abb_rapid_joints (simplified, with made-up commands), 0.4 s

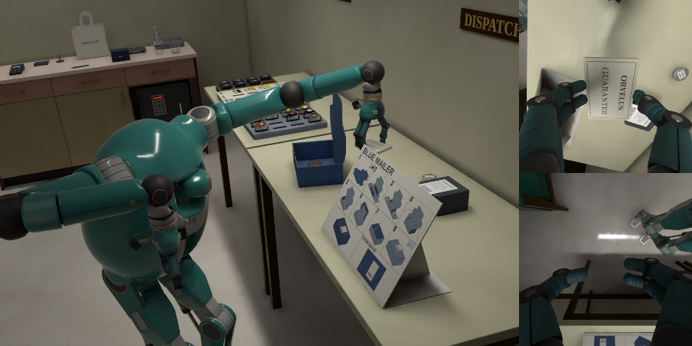R joints 143 116 -118 137 105 -87 -88, 301 -355 152, 1 1 -100, -69 73 1, 46, tips 0 -32 129, 12 31 131, -12 31 131. L joints 100 68 -57 57 89 -109 -109, 579 409 218, -1 -1 -100, 53 85 -2, 65, tips 0 48 145, 12 -35 147, -12 -34 147. Torso joints 447. Base. Camera 977 -1187 879, -41 81 -41, 90 42 -9
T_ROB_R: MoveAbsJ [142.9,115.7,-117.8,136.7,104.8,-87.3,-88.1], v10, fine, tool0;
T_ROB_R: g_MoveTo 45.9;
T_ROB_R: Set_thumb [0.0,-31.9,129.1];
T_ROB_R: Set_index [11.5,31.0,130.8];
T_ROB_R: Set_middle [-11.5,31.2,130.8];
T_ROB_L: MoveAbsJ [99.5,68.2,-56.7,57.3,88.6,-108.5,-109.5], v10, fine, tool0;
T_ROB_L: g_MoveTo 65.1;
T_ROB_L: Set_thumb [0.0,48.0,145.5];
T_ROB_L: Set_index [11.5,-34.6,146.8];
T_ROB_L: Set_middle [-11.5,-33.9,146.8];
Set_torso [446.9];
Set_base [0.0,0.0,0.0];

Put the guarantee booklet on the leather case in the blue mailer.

T_ROB_R: MoveAbsJ [142.9,116.2,-117.7,136.9,104.8,-87.5,-88.2], v20, fine, tool0;
T_ROB_R: g_MoveTo 46.2;
T_ROB_R: Set_thumb [0.0,-31.8,129.1];
T_ROB_R: Set_index [11.5,31.1,131.1];
T_ROB_R: Set_middle [-11.5,31.0,130.2];
T_ROB_L: MoveAbsJ [99.5,68.5,-56.6,57.9,88.7,-108.6,-109.3], v20, fine, tool0;
T_ROB_L: g_MoveTo 50.6;
T_ROB_L: Set_thumb [0.0,36.0,145.2];
T_ROB_L: Set_index [11.5,-25.6,145.5];
T_ROB_L: Set_middle [-11.5,-24.1,145.4];
Set_base [-3.4,-3.8,0.7];
